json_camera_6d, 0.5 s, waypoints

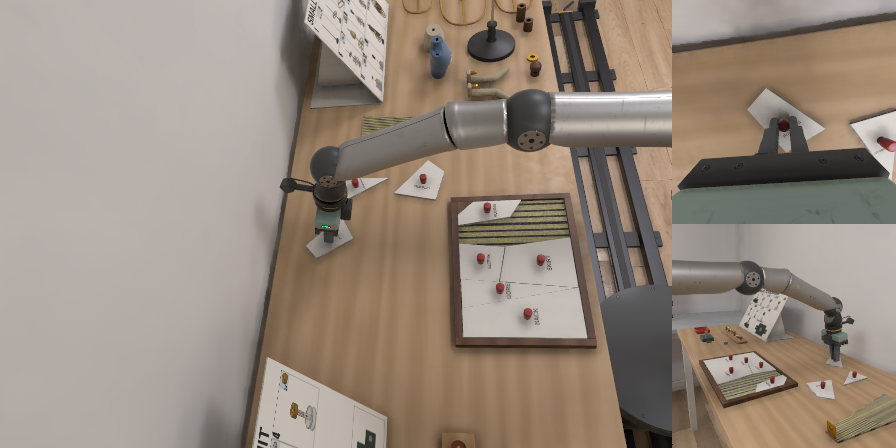R -14 20 1294, -2 57 82, 13 -81 57, 14. Base. Camera 1062, -17 -58 -80
{"arm": {"position": [-0.014, 0.020, 1.294], "rotation": [-0.992, -0.112, 0.059, 0.126, -0.814, 0.567], "gripper": 0.014}, "base": [0.000, 0.000, 0.000]}

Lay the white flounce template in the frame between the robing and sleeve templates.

{"arm": {"position": [0.002, -0.002, 1.260], "rotation": [-0.984, -0.155, 0.086, 0.177, -0.813, 0.555], "gripper": 0.000}, "base": [0.000, 0.000, 0.000]}
